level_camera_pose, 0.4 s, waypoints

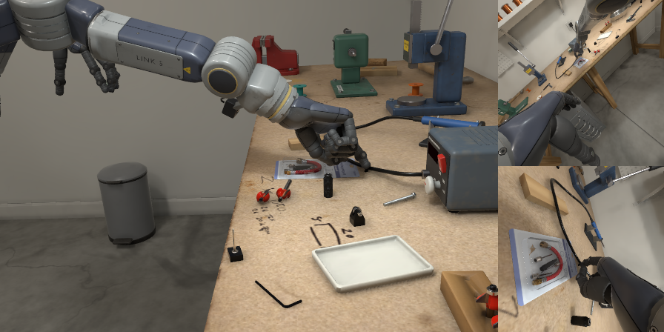R 123 283 700, 33 88 -34, 84 -11 53, 0, tips 33 78 95, 29 110 121, 5 40 64, -10 37 58, -22 37 55. L -355 174 997, 4 100 -8, -95 6 31, 96, tips 15 12 123, 21 -106 124, 4 -106 125, -13 -107 122, -28 -104 102. Camera 298, -2 35 94, 100 7 0
R531571425533588466584489553000t500500500i500500500m500500500r500500500l500500500 L411544499504600492405506531096t500500500i500500500m500500500r500500500l500500500

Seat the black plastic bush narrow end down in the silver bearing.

R530571425t500501500 L411544499504600492405506532096
